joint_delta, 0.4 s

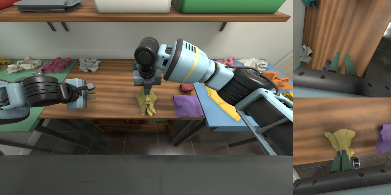R joints 107 11 -76 89 77 -101 72, 500 -2 892, 0 0 -100, 6 -100 0, 3. L joints 108 68 -88 135 51 -70 -15, 482 263 890, 56 -8 -83, -83 -6 -56, 16. Torso joints 379. Base. Head 0 54. Camera 197 0 1270, 58 0 -81, 0 -100 0

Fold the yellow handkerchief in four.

R555470481472551506534497 L499500500500499501500500
